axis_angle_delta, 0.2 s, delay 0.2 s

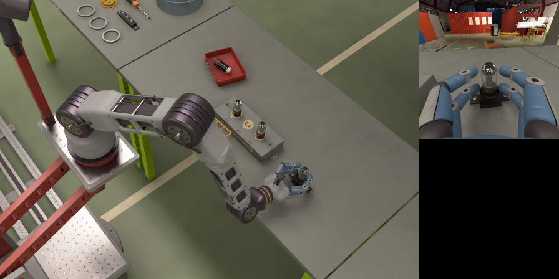R 741 -535 60, 98 -9 -17, -9 -100 0, 36, tips 19 -27 146, 18 25 146, -18 26 146, -18 -25 146. Base. Camera 8 -904 1388, 37 42 -83, 77 -64 2

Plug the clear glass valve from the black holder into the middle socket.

position: -0.5 -0.3 0.4; rotation: -0.05 0.81 0.58 28.4; gripper: 5.2; thumb: 0.0 -0.7 0.1; index: 0.0 0.8 0.1; middle: 0.0 0.8 0.1; ring: 0.0 -0.9 0.1
base: 0.0 0.0 0.0
